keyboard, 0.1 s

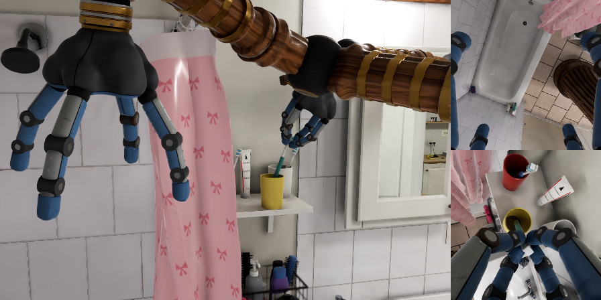R 189 129 1192, -46 83 30, 68 12 72, 12, tips 0 -15 179, 15 0 178, 0 17 180, -15 0 179. L -163 101 519, -13 98 12, 17 -10 98, 195, tips 0 110 179, 110 0 179, 0 -110 179, -110 0 179. Camera 338, 0 13 99, 100 0 0

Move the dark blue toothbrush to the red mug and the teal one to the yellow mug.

R> a2 f10 w1 x12
